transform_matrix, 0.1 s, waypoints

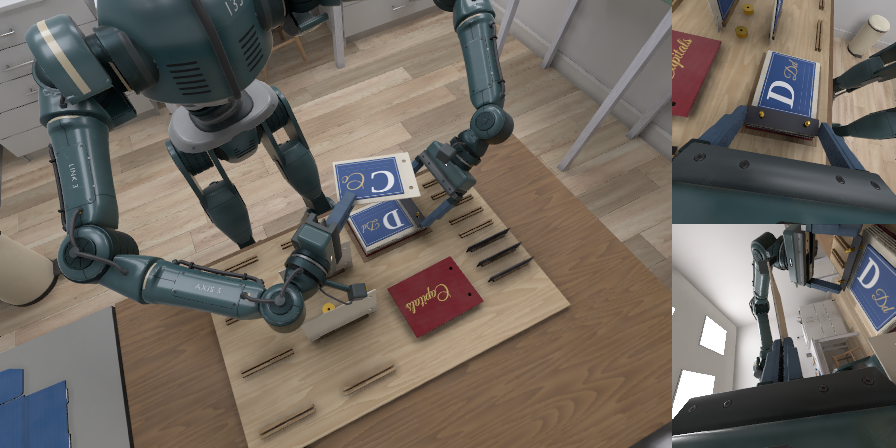R 464 40 188, -45 89 -1, 0 -1 -100, 3. L 474 195 51, -12 -69 -71, -98 18 -1, 99. Base. Camera 750 -141 700, -45 23 -86, 58 81 -8
right matrix: 0.895 0.003 -0.447 0.464 0.447 -0.007 0.895 0.040 0.000 -1.000 -0.007 0.188; gripper: 0.003
left matrix: -0.138 -0.983 -0.118 0.474 -0.696 0.181 -0.695 0.195 0.704 -0.013 -0.710 0.051; gripper: 0.099
base: 0.000 0.000 0.000

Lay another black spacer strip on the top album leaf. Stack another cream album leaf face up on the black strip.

right matrix: 0.895 0.016 -0.445 0.463 0.445 -0.011 0.895 0.040 0.009 -1.000 -0.017 0.188; gripper: 0.000
left matrix: -0.138 -0.982 -0.126 0.474 -0.702 0.187 -0.687 0.196 0.699 -0.006 -0.715 0.048; gripper: 0.094
